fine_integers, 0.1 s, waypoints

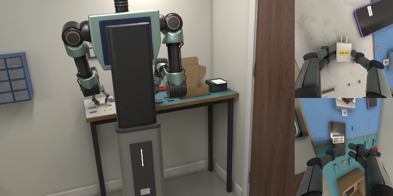R 443 -204 91, 50 13 -86, 87 0 50, 22, tips 0 -20 146, 12 19 147, -12 19 147. L 557 146 23, 22 -18 -96, -16 -98 15, 33, tips 0 25 145, 12 -25 146, -12 -26 146. Base. Camera -1301 148 639, 93 -16 -32, -20 -98 -8
44343,-20439,9134,19335,20103,6596,2197,0,-2017,14563,1151,1909,14664,-1152,1872,14666,55697,14569,2336,29495,-2143,3455,3340,0,2495,14477,1152,-2529,14620,-1151,-2581,14553,0,0,0

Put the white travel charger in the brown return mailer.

44317,-20455,9135,19425,20212,6458,2241,0,-2070,14575,1152,1914,14704,-1151,1881,14707,55795,14726,5619,29519,-2145,3398,1882,0,1495,14277,1151,-1628,14423,-1152,-1881,14450,-25,33,2
